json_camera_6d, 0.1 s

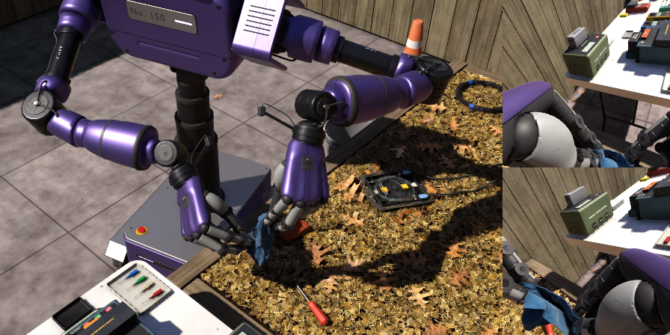R -21 212 1809, 80 53 28, -23 70 -67, 0, tips 26 69 218, 42 89 220, 11 90 220, -17 71 104, -37 71 94. L 63 142 1728, -33 69 64, -10 -70 71, 0, tips 24 -70 219, 42 -87 220, 11 -90 219, -18 -75 98, -39 -73 89. Camera 2066, 0 -77 -63
{"right": {"position": [-0.021, 0.212, 1.809], "rotation": [0.554, -0.476, -0.683, -0.230, 0.701, -0.675], "gripper": 0.000, "thumb": [0.026, 0.069, 0.218], "index": [0.042, 0.089, 0.220], "middle": [0.011, 0.090, 0.220], "ring": [-0.017, 0.071, 0.104], "little": [-0.037, 0.071, 0.094]}, "left": {"position": [0.063, 0.142, 1.728], "rotation": [-0.940, -0.167, -0.298, -0.099, -0.701, 0.706], "gripper": 0.000, "thumb": [0.024, -0.070, 0.219], "index": [0.042, -0.087, 0.220], "middle": [0.011, -0.090, 0.219], "ring": [-0.018, -0.075, 0.098], "little": [-0.039, -0.073, 0.089]}}

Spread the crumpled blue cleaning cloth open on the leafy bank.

{"right": {"position": [-0.029, 0.198, 1.820], "rotation": [0.605, -0.454, -0.654, -0.220, 0.693, -0.686], "gripper": 0.000, "thumb": [0.028, 0.088, 0.211], "index": [0.039, 0.079, 0.216], "middle": [0.010, 0.080, 0.215], "ring": [-0.018, 0.072, 0.099], "little": [-0.037, 0.072, 0.090]}, "left": {"position": [0.063, 0.146, 1.736], "rotation": [-0.942, -0.272, -0.197, 0.049, -0.692, 0.720], "gripper": 0.000, "thumb": [0.028, -0.094, 0.212], "index": [0.039, -0.078, 0.216], "middle": [0.010, -0.083, 0.215], "ring": [-0.018, -0.075, 0.097], "little": [-0.038, -0.073, 0.089]}}
